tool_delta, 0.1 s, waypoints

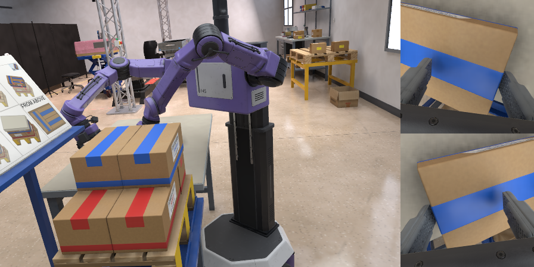R -464 459 1211, 38 92 -4, 92 -39 -9, 94. L -283 461 1192, -38 92 4, 92 39 -10, 94. Base. Camera 565, -3 32 95, 100 9 0

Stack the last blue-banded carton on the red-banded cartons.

R500511505500500499500 L500489504501500499500 B500500501
